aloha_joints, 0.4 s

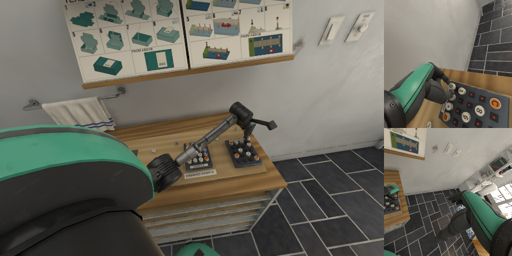R joints 130 29 -71 89 -96 106 -122, 482 -73 1281, 0 0 -100, 100 0 0, 96, tips 15 -12 123, 21 106 124, 4 106 125, -13 107 122, -28 104 102. L joints 37 20 -19 93 14 -78 22, 612 203 817, 0 0 -100, -100 -5 0, 5, tips 15 -32 124, 16 -60 125, 6 -45 63, -10 -42 56, -22 -42 51. Torso joints 224. Base. Head 43 34. Camera 129 60 1283, 51 56 -65, 67 -73 -10
[0.642, 0.342, -0.337, 1.616, 0.241, -1.366, 0.384, 0.05, 0.015, -0.032, 0.124, 0.016, -0.060, 0.125, 0.006, -0.045, 0.063, -0.010, -0.042, 0.056, -0.022, -0.042, 0.051, 2.262, 0.510, -1.232, 1.550, -1.671, 1.856, -2.131, 1.00, 0.015, -0.012, 0.123, 0.021, 0.106, 0.124, 0.004, 0.106, 0.125, -0.013, 0.107, 0.122, -0.028, 0.104, 0.102, 0.224, 0.000, 0.000, 0.000, 0.750, 0.601]

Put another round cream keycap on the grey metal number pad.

[0.624, 0.344, -0.337, 1.600, 0.237, -1.332, 0.381, 0.00, 0.016, -0.043, 0.121, 0.018, -0.050, 0.122, 0.006, -0.045, 0.063, -0.010, -0.042, 0.056, -0.022, -0.042, 0.051, 2.262, 0.510, -1.232, 1.550, -1.671, 1.856, -2.131, 1.00, 0.015, -0.012, 0.123, 0.021, 0.106, 0.124, 0.004, 0.106, 0.125, -0.013, 0.107, 0.122, -0.028, 0.104, 0.102, 0.224, 0.000, 0.000, 0.000, 0.750, 0.601]
